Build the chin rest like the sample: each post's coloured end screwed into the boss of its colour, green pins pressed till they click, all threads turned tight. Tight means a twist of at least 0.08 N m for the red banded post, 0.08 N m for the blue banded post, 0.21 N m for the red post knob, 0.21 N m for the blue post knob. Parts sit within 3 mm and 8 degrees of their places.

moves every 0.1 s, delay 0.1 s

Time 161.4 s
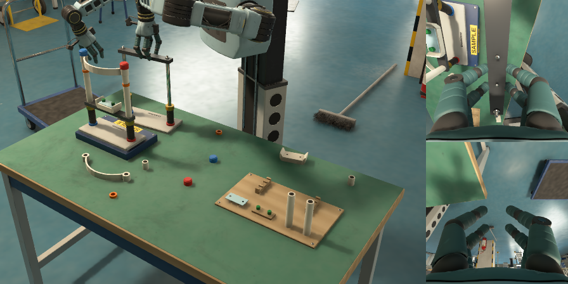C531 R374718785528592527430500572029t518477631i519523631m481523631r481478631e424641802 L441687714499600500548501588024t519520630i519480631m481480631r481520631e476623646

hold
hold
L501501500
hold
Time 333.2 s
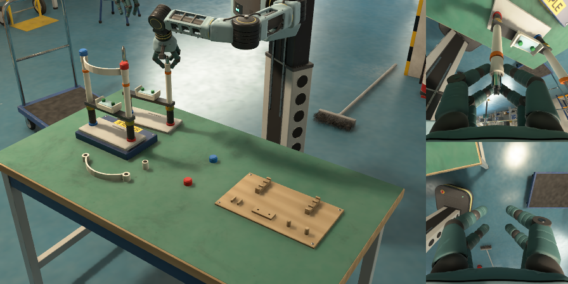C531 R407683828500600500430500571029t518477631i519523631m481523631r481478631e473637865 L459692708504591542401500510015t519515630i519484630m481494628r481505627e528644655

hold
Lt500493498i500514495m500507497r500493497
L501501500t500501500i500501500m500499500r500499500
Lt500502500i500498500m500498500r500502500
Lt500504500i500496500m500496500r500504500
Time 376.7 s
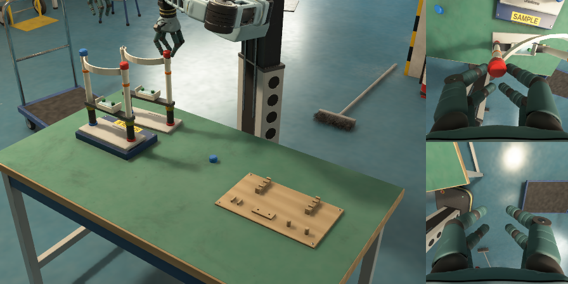C531 R376683826500600500430500571029t518477631i519523631m481523631r481478631e443637863 L462681708500600500415500553024t519520631i519480631m481491628r481511628e508629647

L507502491500561500500i500518494
L505502492500553500500i500517495
L503501495500536500500
L502501497
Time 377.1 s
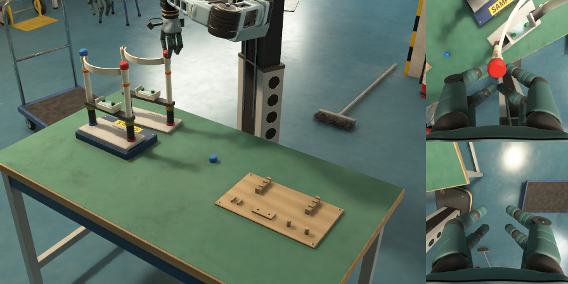C531 R376683826500600500430500571029t518477631i519523631m481523631r481478631e443637863 L464681705500600500467500595024t519520630i519480631m481494627r481508627e511632645

hold
hold
hold
Lt500493498i500515495m500501500r500499500
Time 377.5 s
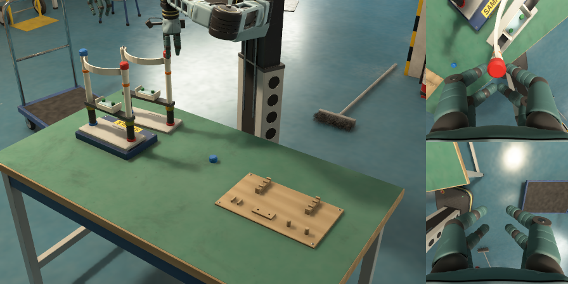C531 R376683826500600500430500571029t518477631i519523631m481523631r481478631e443637863 L464681705500600500483500599024t519520630i519479631m481494627r481508627e511632645

L501502500t500497499i500507498
Lt500501500i500499500m500499500r500501500
Lt500503500i500497500m500497500r500503500
Lt500504500i500496500m500495500r500505500
L501498500t500511500i500489499m500483502r500517502
L502486499t500508501i500490500m500481504r500518503
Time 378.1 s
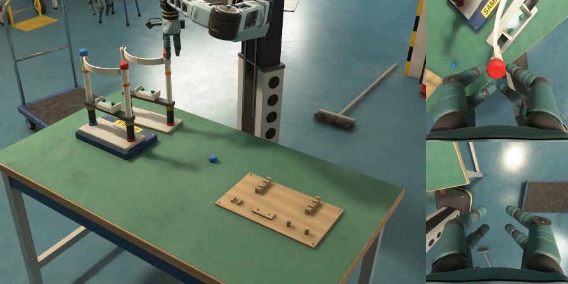C531 R376683826500600500430500571029t518477631i519523631m481523631r481478631e443637863 L464682705500600500483500599030t519522630i519476631m481491627r481510628e511632645

L503472497500499500500i500495500m500483503r500515503
L510462488500493500500r500509502e513483497
L517465476500486500500m500494501r500505501e527486491
L526490464500478500500r500503500e543497485
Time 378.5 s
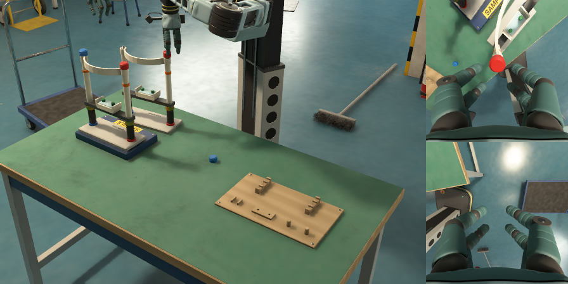C531 R376683826500600500430500571029t518477631i519523631m481523631r481478631e443637863 L464675704500600500481500598046t519531631i519468631m481472631r481528631e512630645

L531521456500472499500r500502500
L534546453500470499500
L533557454500469499500
L533561457500470499500
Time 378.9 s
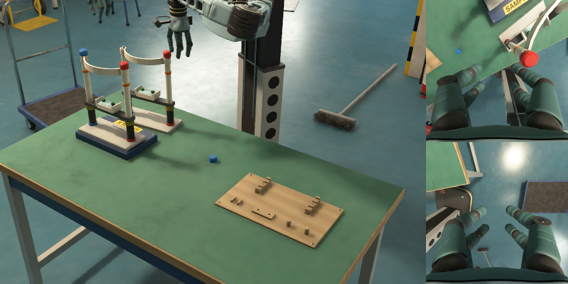C531 R376683826500600500430500571029t518477631i519523631m481523631r481478631e443637863 L473677691500600500455500589046t519531631i519469631m481470631r481530631e529632639

L532563458499471500500
L532563458499471500500
L532563458499471500500
L532563457499471500500
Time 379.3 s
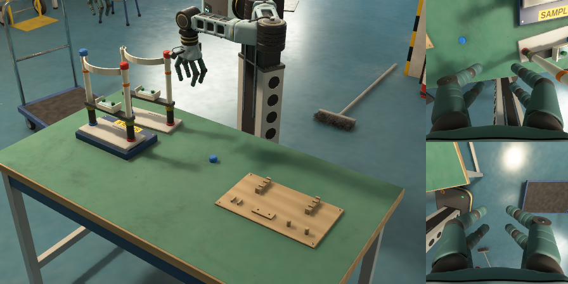C531 R376683826500600500430500571029t518477631i519523631m481523631r481478631e443637863 L483698676500600501428500569046t519531631i519469631m481470631r481530631e549641637

L532563457499471500500
L531564457499471500500
L531563457499471500500
L530562459499473500500
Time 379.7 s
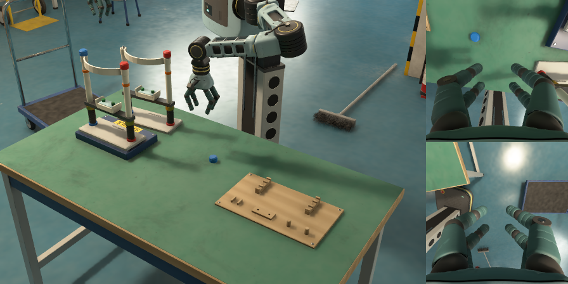C531 R376682826500600500430500571029t518477631i519523631m481523631r481478631e443637863 L492718663501600501409500542046t519531631i519469631m481470631r481530631e563644640

L527560463499476500500
L520553474499482500500
L512543484499489500500
L506528493
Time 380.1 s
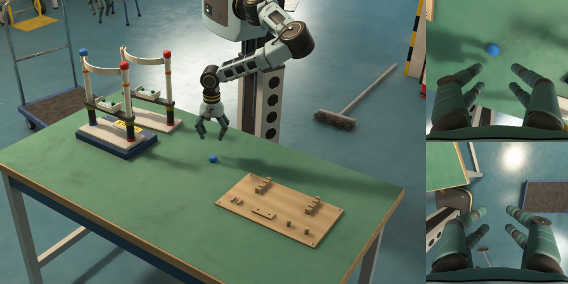C531 R376682826500600500430500571029t518477631i519523631m481523631r481478631e443637863 L501738650501600501401501514046t519531631i519469631m481469631r481530631e567646642

hold
hold
hold
hold
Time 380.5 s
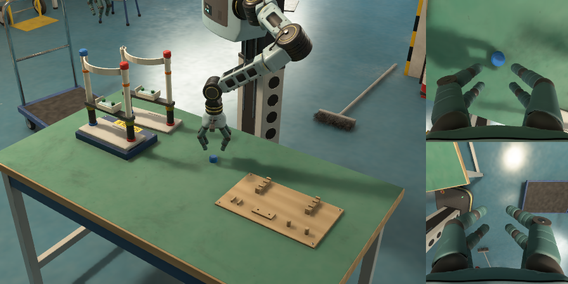C531 R376683826500600500430500571029t518477631i519523631m481523631r481478631e443637863 L502745648501600501401501510046t519530631i519469631m481469631r481530631e565647641

hold
L499511500499500501500t500497500i500503500m500503500r500497500
L498522499t500493498i500510498m500511498r500490498
L499529499t500497499i500504499m500504499r500496499
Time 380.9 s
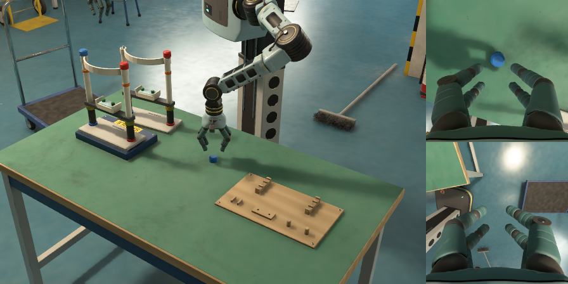C531 R376683826500600500430500571029t518477631i519523631m481523631r481478631e443637863 L502747648500600500401500510043t519529631i519470631m481471631r481529631e564647641

L500528499i500501500m500500501r500500501e483509496
L501519500500500501500t500502501m500497501r500503501e488504497
L501510500
hold
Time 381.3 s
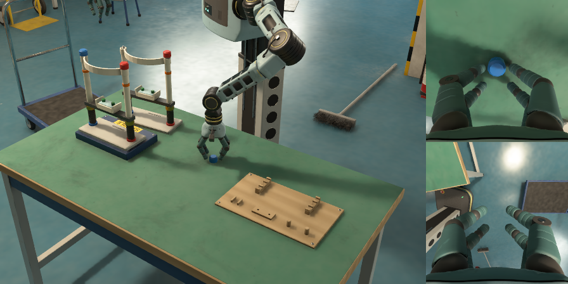C531 R376683826500600500430500571029t518477631i519523631m481523631r481478631e443637863 L502755648500600500401500510038t519527631i519473631m481473631r481527631e559650640

hold
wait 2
L501500500t500495500i500510500m500505500r500495500
L501501500
Lt500495500i500505500m500505500r500495500
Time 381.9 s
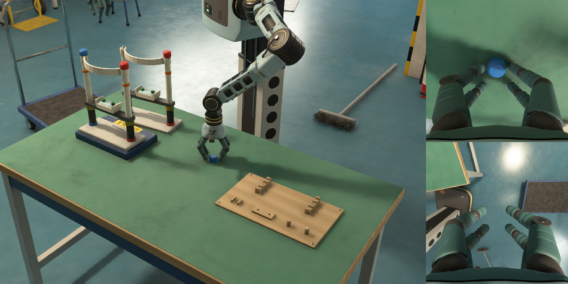C531 R376683826500600500430500571029t518477631i519523631m481523631r481478631e443637863 L502756648499600500401499510036t519527631i519474631m481474631r481527631e559650640

Lt500495500i500504500m500505500r500495500
Lt499500500i500499500m500505500r500495500
Lt500499500i500502500m500502500r500499500
Lt500490496i500516494m500514495r500487495
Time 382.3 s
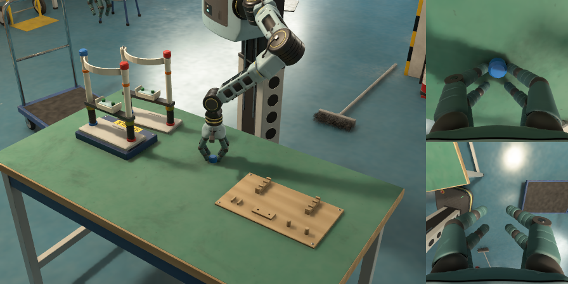C531 R376683826500600500430500571029t518477631i519523631m481523631r481478631e443637863 L502756648499600500401499510027t519522631i519479631m481480631r481520631e559650640

L501498501t500481492i500528487m500525488r500475488
L499485502t500479491i500531484m500527486r500473486
L496468505500501500500t500482493i500528486m500515492r500485492
L488450512500502500500t500485494i500526488m500509495r500491496
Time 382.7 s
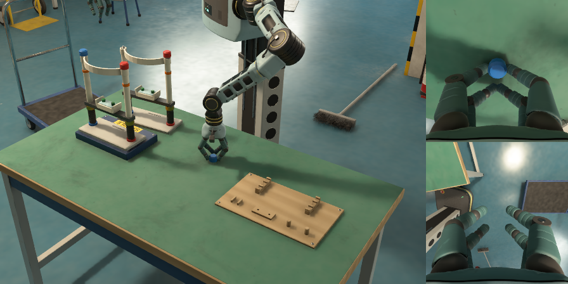C531 R376683826500600500430500571029t518477631i519523631m481523631r481478631e443637863 L502755648500600500401500510023t519520630i519481631m481495626r481506625e559650640

L480439521500504500500t500486495i500524489m500507496r500493497
L472432529500505500500t500487496i500523490m500506497r500494498
L467430533500506500500i500522491m500505498
L465429535500506499500t500487496r500495498
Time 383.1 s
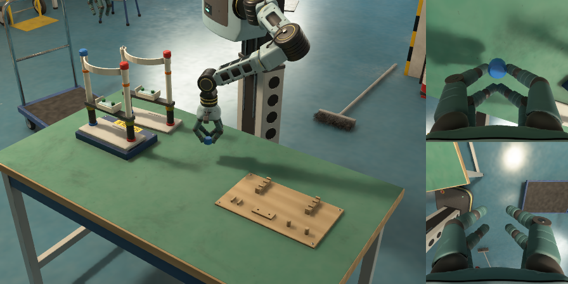C531 R376682826500600500430500571029t518477631i519523631m481523631r481478631e443637863 L496737654499600500401499513023t519520630i519481631m481495626r481506626e563646641

L465429536500506499500t500488496i500521491m500505498
Re500500499 L465429536501506499500i500520492m500504498r500496498e462488491
L466429536501506500500r500497498
L466428535501506500500i500519492m500503498
